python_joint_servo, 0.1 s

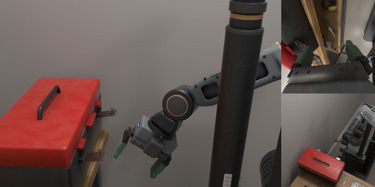R joints -80 -18 139 15 28 -114, 97 342 83, -3 53 -85, 4 -84 -53, 94. Torso joints 313. Camera -512 270 538, 91 9 -41, 10 -100 0
arm.servo_j([-1.398, -0.310, 2.428, 0.256, 0.485, -1.984])
arm.gripper.move(0.094)
torso.move(0.313)

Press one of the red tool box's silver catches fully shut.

arm.servo_j([-1.400, -0.284, 2.430, 0.266, 0.459, -1.995])
